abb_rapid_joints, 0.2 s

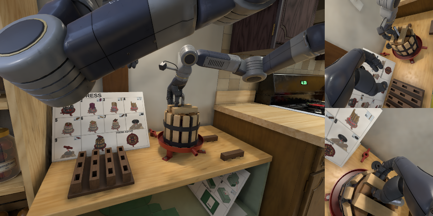R joints -4 68 -75 74 35 -90 71, 513 90 225, -13 -3 -99, 99 -1 -13, 25, tips 15 28 124, 24 68 125, 7 68 126, -10 43 56, -22 42 51. L joints 78 66 -46 107 93 -104 -23, 388 330 402, 0 0 -100, -71 71 0, 33, tips 15 -23 125, 23 -70 125, 6 -71 126, -10 -40 66, -22 -40 59. Torso joints 661. Base. Camera -131 421 383, 90 -38 -23, -38 -92 4
T_ROB_R: MoveAbsJ [-4.4,67.5,-75.0,73.5,35.2,-89.5,71.3], vmax, fine, tool0;
T_ROB_R: g_MoveTo 24.9;
T_ROB_R: Set_thumb [15.1,28.4,123.9];
T_ROB_R: Set_index [24.1,68.2,125.1];
T_ROB_R: Set_middle [6.8,68.4,125.6];
T_ROB_R: Set_ring [-10.0,43.0,55.8];
T_ROB_R: Set_little [-21.8,41.6,51.3];
T_ROB_L: MoveAbsJ [78.3,66.2,-45.6,106.8,92.7,-103.7,-23.2], vmax, fine, tool0;
T_ROB_L: g_MoveTo 32.7;
T_ROB_L: Set_thumb [15.2,-23.1,124.7];
T_ROB_L: Set_index [23.3,-70.3,125.3];
T_ROB_L: Set_middle [6.1,-71.2,125.8];
T_ROB_L: Set_ring [-10.2,-40.4,66.0];
T_ROB_L: Set_little [-21.8,-39.5,59.0];
Set_torso [661.1];
Set_base [0.0,0.0,0.0];

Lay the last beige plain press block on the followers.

T_ROB_R: MoveAbsJ [-4.4,67.5,-75.1,73.6,35.1,-89.6,71.4], vmax, fine, tool0;
T_ROB_R: g_MoveTo 32.8;
T_ROB_R: Set_thumb [15.1,22.4,123.9];
T_ROB_R: Set_index [24.2,72.7,125.1];
T_ROB_R: Set_middle [6.8,72.4,125.1];
T_ROB_R: Set_ring [-10.1,42.2,57.7];
T_ROB_R: Set_little [-21.2,41.3,51.7];
T_ROB_L: g_MoveTo 32.6;
T_ROB_L: Set_thumb [15.3,-23.2,124.7];
T_ROB_L: Set_index [23.3,-70.2,125.2];
T_ROB_L: Set_ring [-10.2,-40.4,65.5];
T_ROB_L: Set_little [-21.5,-39.5,58.4];
Set_base [0.0,0.2,0.0];
